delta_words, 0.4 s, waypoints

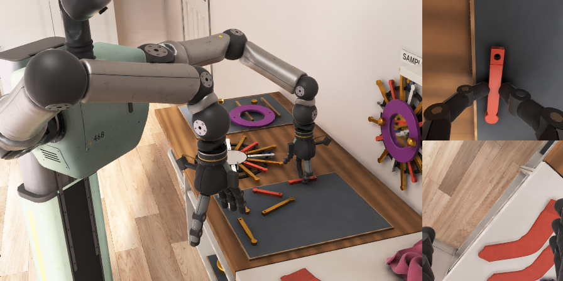R -20 671 994, 0 100 0, 56 0 83, 126, tips 0 -75 145, 23 74 147, 0 74 147, -23 74 147. L 264 913 1590, 1 100 1, 24 1 -97, 9, tips 0 16 145, 23 -102 130, 0 -10 146, -23 -101 130. Base. Camera 939, -2 43 90, 100 4 0

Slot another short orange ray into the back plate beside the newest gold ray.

R right 0 tipaway 0 L left 1 up 4 away 1 tipaway 0 close 9t500487495i500512509m500518492r500513509 B500500500
